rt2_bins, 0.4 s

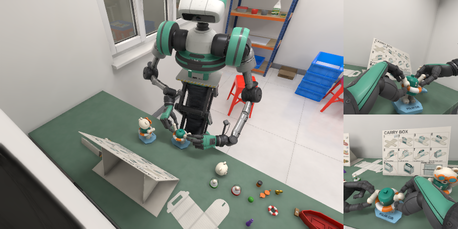R 397 -12 908, 26 59 -77, 94 -32 8, 11, tips 15 28 124, 15 65 126, 7 43 74, -10 40 66, -21 39 60. L 409 92 900, -2 -96 -27, -80 18 -57, 22, tips 15 -28 124, 24 -66 125, 6 -65 125, -10 -40 67, -21 -39 60. Base. Camera 983 248 1619, -66 -31 -68, -40 92 -2

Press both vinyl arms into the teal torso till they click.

0 128 129 128 129 132 128 247 128 128 128 129 123 127 128 128 128 128 128 128 128 128 128 127 128 130 135 149 128 196 128 128 128 128 128 128 128 128 128 128 128 128 128 128 128 128 128 128
